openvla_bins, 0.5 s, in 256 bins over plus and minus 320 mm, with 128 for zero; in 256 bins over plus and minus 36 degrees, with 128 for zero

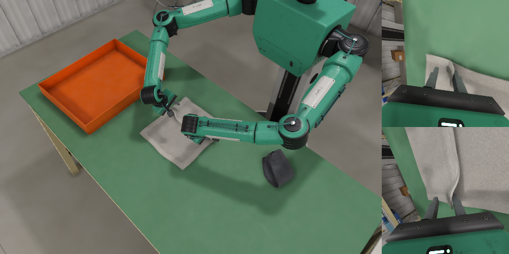R -78 -93 1461, 41 18 89, -59 80 11, 35. L 87 31 1368, 41 18 89, -59 80 11, 35. Base. Camera 1145, 0 -61 -79

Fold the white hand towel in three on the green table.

117 136 118 62 71 169 82 116 135 118 59 74 171 81 128 128 128
